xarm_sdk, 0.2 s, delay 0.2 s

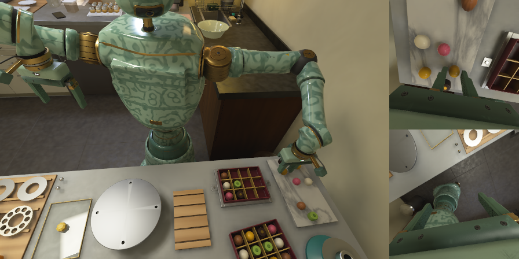R 343 -200 284, 0 1 -100, 0 -100 -1, 110. L 301 567 36, 0 0 -100, 26 -97 0, 33. Base. Camera 707 243 659, -66 -7 -75, -16 99 4
right.set_servo_cartesian([343.2, -200.2, 284.3, -179.7, 0.1, 0.1])
right.set_gripper_position(850)
left.set_servo_cartesian([300.7, 567.1, 35.7, 179.8, 0.2, 15.0])
left.set_gripper_position(253)
base.move(0.0, 0.0, 0.0)

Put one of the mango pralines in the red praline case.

right.set_servo_cartesian([343.1, -200.4, 284.3, -179.6, 0.1, 0.1])
left.set_servo_cartesian([300.2, 566.8, 35.6, 179.8, 0.2, 15.0])
left.set_gripper_position(205)
base.move(0.0, 0.1, 0.0)
